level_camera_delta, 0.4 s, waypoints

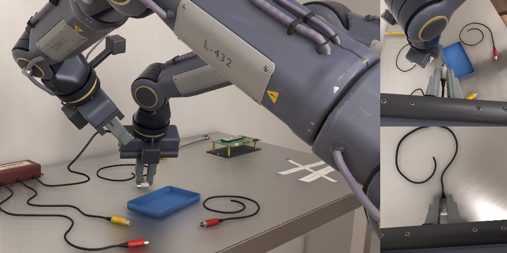R -77 343 1079, -9 90 42, 98 0 22, 10. L -108 217 927, 43 68 59, 53 33 -78, 11. Camera 361, 1 21 98, 100 -4 0

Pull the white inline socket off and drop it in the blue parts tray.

R500501499500500500520 L500500500500500500489
